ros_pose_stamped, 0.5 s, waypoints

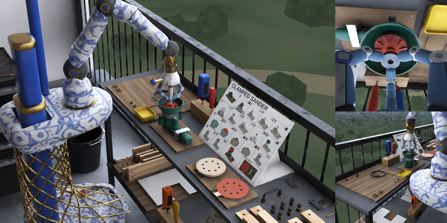R 413 -245 159, 0 -1 -100, 45 89 -1, 28, tips 0 -23 132, 19 10 132, -19 10 132. Base. Camera -596 -2048 1298, 42 76 -50, 88 -48 0
pose: {position: {x: 0.4126, y: -0.2446, z: 0.1590}, orientation: {x: 0.234, y: 0.972, z: -0.006, w: 0.001}}
gripper: {position: 0.0283}
thumb: {thumb_x: 0.0000, thumb_y: -0.0231, thumb_z: 0.1324}
index: {index_x: 0.0195, index_y: 0.0102, index_z: 0.1321}
middle: {middle_x: -0.0188, middle_y: 0.0103, middle_z: 0.1322}
base: {forward: 0.0000, left: 0.0000, turn_left: 0.000}

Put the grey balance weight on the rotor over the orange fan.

pose: {position: {x: 0.4128, y: -0.2450, z: 0.1402}, orientation: {x: 0.234, y: 0.972, z: -0.007, w: 0.002}}
gripper: {position: 0.0133}
thumb: {thumb_x: 0.0000, thumb_y: -0.0203, thumb_z: 0.1312}
index: {index_x: 0.0161, index_y: 0.0077, index_z: 0.1301}
middle: {middle_x: -0.0149, middle_y: 0.0079, middle_z: 0.1303}
base: {forward: -0.0001, left: 0.0002, turn_left: 0.000}
